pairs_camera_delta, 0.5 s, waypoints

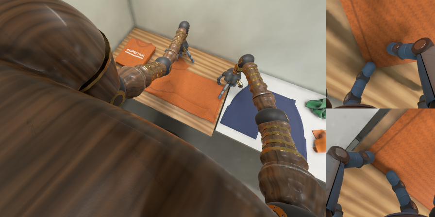R 533 -210 962, 0 33 94, -89 -43 16, 38, tips 0 -29 178, 145 0 158, 0 29 178, -146 0 157. L 155 -501 1066, 0 34 94, -45 84 -30, 38, tips 0 29 179, 146 0 157, 0 -28 179, -145 0 158. Base. Head 38 70. Camera 1657, 0 -33 -94

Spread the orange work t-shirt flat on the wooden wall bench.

R: position x=-2 y=+0 z=+3 rotation rx=+0.0 ry=-0.1 rz=+0.0 grip=-8 thumb thumb_x=+0 thumb_y=+3 thumb_z=+1 index index_x=+1 index_y=+0 index_z=+0 middle middle_x=+0 middle_y=-4 middle_z=+1 ring ring_x=-1 ring_y=+0 ring_z=-1 | L: position x=-1 y=+4 z=+3 rotation rx=-0.1 ry=+0.0 rz=+0.0 grip=-8 thumb thumb_x=+0 thumb_y=-4 thumb_z=+0 index index_x=+0 index_y=+0 index_z=+0 middle middle_x=+0 middle_y=+4 middle_z=+0 ring ring_x=+0 ring_y=+0 ring_z=+0 | base forward=+0 left=+0 turn_left=+0.0
